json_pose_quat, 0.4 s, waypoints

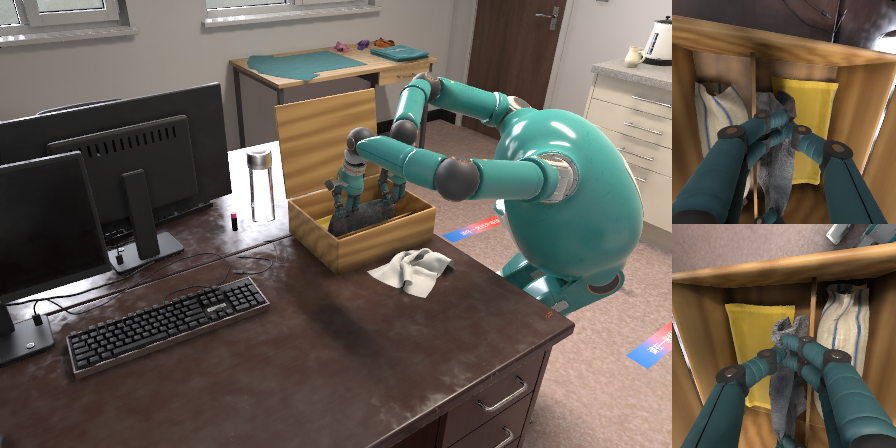R 481 91 110, 13 -24 -96, -64 72 -27, 0, tips 0 -5 145, 12 6 147, -12 4 146. L 608 193 115, 22 -16 -96, 63 -73 27, 0, tips 0 5 145, 12 -4 146, -12 -5 147. Base. Camera 476 1433 810, 10 -86 -51, -99 -12 1
{"right": {"position": [0.481, 0.091, 0.110], "rotation": [0.021, -0.345, 0.928, -0.139], "gripper": 0.000, "thumb": [0.000, -0.005, 0.145], "index": [0.012, 0.006, 0.147], "middle": [-0.012, 0.004, 0.146]}, "left": {"position": [0.608, 0.193, 0.115], "rotation": [0.117, 0.926, 0.350, 0.077], "gripper": 0.000, "thumb": [0.000, 0.005, 0.145], "index": [0.012, -0.004, 0.146], "middle": [-0.012, -0.005, 0.147]}, "base": [0.000, 0.000, 0.000]}

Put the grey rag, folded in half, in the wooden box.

{"right": {"position": [0.517, 0.050, 0.082], "rotation": [0.045, -0.339, 0.917, -0.206], "thumb": [0.000, 0.014, 0.135], "index": [0.012, -0.009, 0.140], "middle": [-0.012, -0.009, 0.140]}, "left": {"position": [0.642, 0.153, 0.085], "rotation": [0.189, 0.913, 0.346, 0.102], "thumb": [0.000, -0.012, 0.136], "index": [0.012, 0.009, 0.140], "middle": [-0.012, 0.009, 0.140]}}
